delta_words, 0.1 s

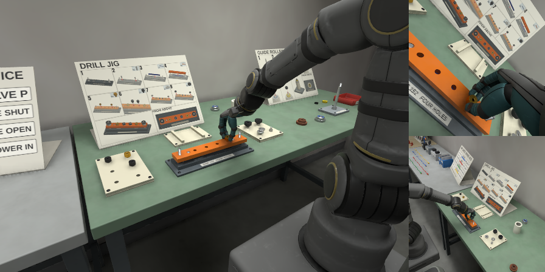R 76 311 632, -1 100 0, -52 0 85, 13, tips 13 26 104, 20 51 105, 5 51 105. Base. Camera 369, 0 44 90, 100 0 0

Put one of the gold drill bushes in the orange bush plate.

R right 0 close 13t499506499i499496499m501497499 B500500500
